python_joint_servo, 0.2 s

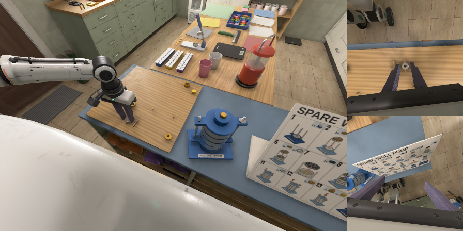R joints 147 70 -115 101 -66 115 -119, 361 -400 1201, 0 0 -100, -48 -88 0, 128. L joints 77 74 -97 114 79 -74 -135, 377 358 852, 0 0 -100, -7 100 0, 33. Torso joints 401. Base. Head 23 54. Camera 137 28 1359, 54 23 -81, 39 -92 0
right.servo_j([2.564, 1.220, -2.000, 1.754, -1.145, 2.013, -2.085])
right.gripper.move(0.128)
left.servo_j([1.337, 1.293, -1.686, 1.987, 1.370, -1.290, -2.350])
left.gripper.move(0.033)
torso.move(0.401)
base.move(0.000, 0.000, 0.000)
head.move(0.398, 0.950)

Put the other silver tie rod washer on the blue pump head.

left.servo_j([1.324, 1.289, -1.691, 1.982, 1.357, -1.272, -2.348])
head.move(0.397, 0.948)
